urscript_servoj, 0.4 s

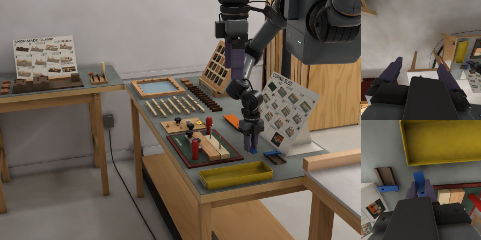R joints 23 43 -77 116 -71 -57 35, 195 -164 82, 0 0 -100, 94 35 0, 23. L joints 0 135 4 111 -74 43 119, 371 466 593, 0 0 -100, 0 -100 0, 94. Torso joints 743. Base. Camera 540 1539 883, -3 -93 -36, -100 4 -2
servoj([0.4009, 0.7553, -1.3456, 2.0220, -1.2322, -0.9868, 0.6171]) # right
rq_move(192) # right
servoj([0.0029, 2.3536, 0.0704, 1.9384, -1.2896, 0.7439, 2.0768]) # left
rq_move(0) # left
set_torso([0.743])
set_base([0.000, 0.000, 0.0000])

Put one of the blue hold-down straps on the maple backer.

servoj([0.3904, 0.7715, -1.2541, 2.0106, -1.2848, -0.9451, 0.8932]) # right
rq_move(255) # right
set_base([0.000, 0.000, -0.0001])
